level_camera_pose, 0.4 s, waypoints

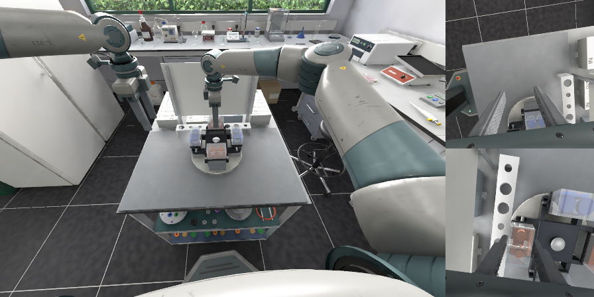R -33 450 578, 0 100 0, 5 0 -100, 53. L -266 341 437, 0 100 0, -5 0 100, 60. Base. Camera 600, 0 75 66, 100 0 0
R492613394500600500505500400053 L434585359500600500495500600060 B500500500

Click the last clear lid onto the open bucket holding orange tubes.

R492611394500600500505500400060
